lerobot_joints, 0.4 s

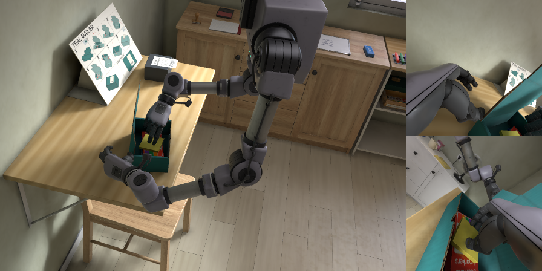R joints -11 -7 96 -135 67 84, 373 -1 1048, 28 19 -94, 19 95 25, 29, tips 15 26 124, 23 70 125, 5 70 125, -11 40 66, -27 38 59. L joints 2 13 67 -78 56 143, 481 143 1102, 0 -92 -38, -99 6 -14, 50, tips 14 -15 124, 23 -80 126, 5 -80 125, -11 -40 66, -27 -38 59. Torso joints 739. Base. Camera 306 1209 2133, -7 -75 -66, -100 1 10
{"right_j1.pos": -11.4, "right_j2.pos": -7.3, "right_j3.pos": 95.7, "right_j4.pos": -135.1, "right_j5.pos": 67.2, "right_j6.pos": 83.9, "right_grip.pos": 30, "right_thumb_x.pos": 15.0, "right_thumb_y.pos": 26.4, "right_thumb_z.pos": 123.6, "right_index_x.pos": 22.6, "right_index_y.pos": 70.4, "right_index_z.pos": 125.2, "right_middle_x.pos": 5.0, "right_middle_y.pos": 69.6, "right_middle_z.pos": 125.2, "right_ring_x.pos": -11.3, "right_ring_y.pos": 40.0, "right_ring_z.pos": 65.7, "right_little_x.pos": -27.1, "right_little_y.pos": 37.7, "right_little_z.pos": 59.1, "left_j1.pos": 1.8, "left_j2.pos": 13.1, "left_j3.pos": 66.9, "left_j4.pos": -78.0, "left_j5.pos": 55.8, "left_j6.pos": 143.3, "left_grip.pos": 52, "left_thumb_x.pos": 14.4, "left_thumb_y.pos": -15.4, "left_thumb_z.pos": 124.3, "left_index_x.pos": 23.5, "left_index_y.pos": -80.1, "left_index_z.pos": 125.6, "left_middle_x.pos": 5.0, "left_middle_y.pos": -80.3, "left_middle_z.pos": 125.2, "left_ring_x.pos": -11.3, "left_ring_y.pos": -39.8, "left_ring_z.pos": 65.9, "left_little_x.pos": -27.0, "left_little_y.pos": -37.6, "left_little_z.pos": 59.2, "t1.pos": 738.6, "forward.pos": 0.0, "left.pos": 0.0, "turn_left.pos": 0.0}

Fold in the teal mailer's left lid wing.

{"right_j1.pos": -11.5, "right_j2.pos": -7.1, "right_j3.pos": 94.3, "right_j4.pos": -134.0, "right_j5.pos": 66.3, "right_j6.pos": 82.7, "right_grip.pos": 44, "right_thumb_x.pos": 16.0, "right_thumb_y.pos": 12.9, "right_thumb_z.pos": 125.6, "right_index_x.pos": 22.9, "right_index_y.pos": 69.7, "right_index_z.pos": 125.2, "right_middle_x.pos": 5.0, "right_middle_y.pos": 69.6, "right_middle_z.pos": 125.3, "right_ring_x.pos": -11.5, "right_ring_y.pos": 40.6, "right_ring_z.pos": 65.5, "right_little_x.pos": -27.4, "right_little_y.pos": 37.7, "right_little_z.pos": 58.4, "left_j1.pos": -2.3, "left_j2.pos": 12.5, "left_j3.pos": 71.6, "left_j4.pos": -78.5, "left_j5.pos": 54.7, "left_j6.pos": 143.8, "left_grip.pos": 55, "left_thumb_x.pos": 15.4, "left_thumb_y.pos": -12.0, "left_thumb_z.pos": 124.2, "left_index_x.pos": 23.5, "left_index_y.pos": -79.6, "left_index_z.pos": 125.7, "left_middle_x.pos": 5.0, "left_middle_y.pos": -80.2, "left_middle_z.pos": 125.2, "left_ring_x.pos": -11.3, "left_ring_y.pos": -39.7, "left_ring_z.pos": 66.0, "left_little_x.pos": -27.2, "left_little_y.pos": -37.5, "left_little_z.pos": 59.1, "t1.pos": 738.0, "forward.pos": 0.0, "left.pos": -0.1, "turn_left.pos": 0.0}
